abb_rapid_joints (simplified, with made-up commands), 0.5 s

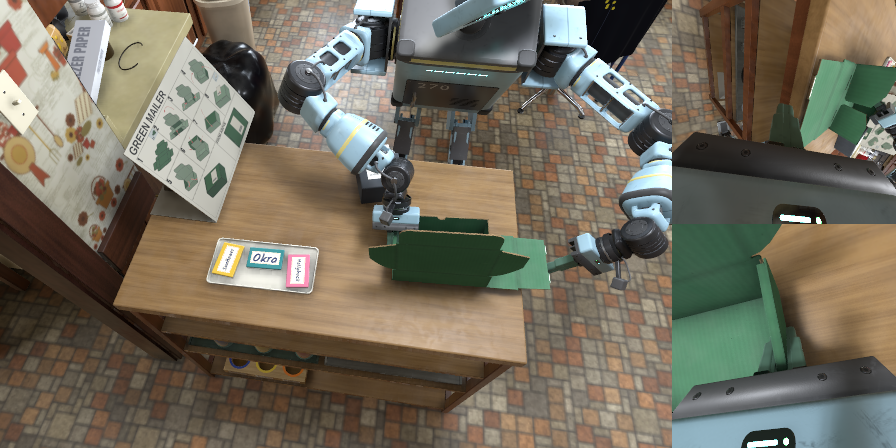R joints 136 28 -116 98 67 -55 82, 635 -113 884, 55 9 -83, 2 -100 -9, 9. L joints 110 51 -83 72 123 -70 12, 618 276 881, 9 -66 -75, -5 -75 66, 0. Torso joints 359. Base. Camera 1161 -164 1879, -51 -9 -86, -16 99 -2
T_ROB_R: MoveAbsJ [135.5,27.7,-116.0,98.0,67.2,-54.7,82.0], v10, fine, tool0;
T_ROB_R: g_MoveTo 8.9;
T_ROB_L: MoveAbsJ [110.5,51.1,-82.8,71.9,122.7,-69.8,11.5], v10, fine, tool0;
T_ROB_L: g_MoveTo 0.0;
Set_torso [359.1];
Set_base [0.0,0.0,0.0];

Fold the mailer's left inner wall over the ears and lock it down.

T_ROB_R: MoveAbsJ [135.6,23.7,-117.5,96.1,67.0,-59.1,81.2], v40, fine, tool0;
T_ROB_R: g_MoveTo 0.0;
T_ROB_L: MoveAbsJ [113.2,50.2,-82.7,73.3,126.2,-69.7,14.1], v100, fine, tool0;
T_ROB_L: g_MoveTo 15.0;
Set_torso [358.0];
